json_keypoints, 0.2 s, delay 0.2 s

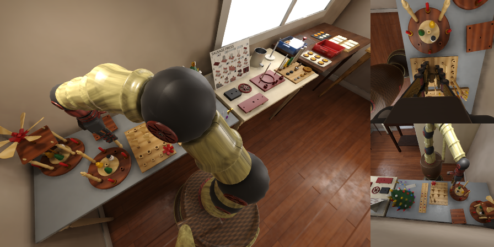R 456 383 1006, 2 -2 -100, 98 17 2, 15. Base. Camera 40 169 1590, 50 -21 -84, -38 -92 0
{"arm": {"points": [454.0, 384.9, 1126.1, 438.8, 379.7, 1005.9, 473.7, 385.8, 1006.4]}, "base": [0.0, 0.0, 0.000]}

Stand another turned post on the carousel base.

{"arm": {"points": [387.2, 433.9, 1093.2, 377.7, 431.6, 973.2, 397.4, 435.0, 973.2]}, "base": [-0.1, -0.1, 0.000]}
